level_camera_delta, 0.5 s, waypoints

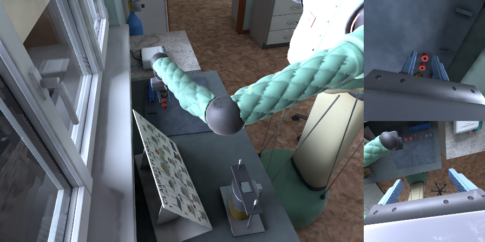R -37 273 1176, 0 100 0, -16 0 99, 110. L -117 789 981, 1 100 0, -99 1 -12, 38. Camera 882, -3 69 72, 100 4 0

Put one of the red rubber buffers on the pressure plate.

R500500499 L483533531500500501500
